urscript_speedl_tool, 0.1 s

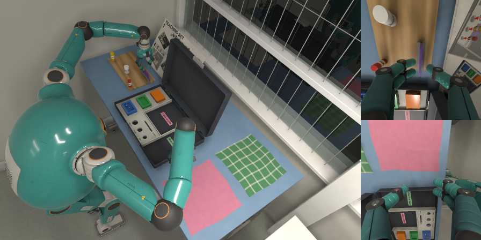R 71 953 512, 0 100 1, -83 1 -55, 50, tips 0 -34 145, 12 33 147, -12 33 147. L -137 1034 1176, 0 100 1, 84 -1 54, 21, tips 0 20 145, 12 -18 146, -12 -18 146. Base. Camera 1129, 6 80 60, 100 -7 0

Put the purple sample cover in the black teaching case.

speedl(in_tool([0.000, 0.000, 0.000, 0.00, 0.00, 0.00]), a=5) # right
rq_move(154) # right
set_thumb([0.000, 0.000, 0.000]) # right
set_index([0.000, 0.000, 0.000]) # right
set_middle([0.000, 0.000, 0.000]) # right
speedl(in_tool([0.000, 0.000, 0.051, 0.01, 0.00, -0.04]), a=5) # left
rq_move(212) # left
set_thumb([0.000, 0.000, 0.000]) # left
set_index([0.000, 0.000, 0.000]) # left
set_middle([0.000, 0.000, 0.000]) # left
set_base([0.000, 0.000, 0.00])
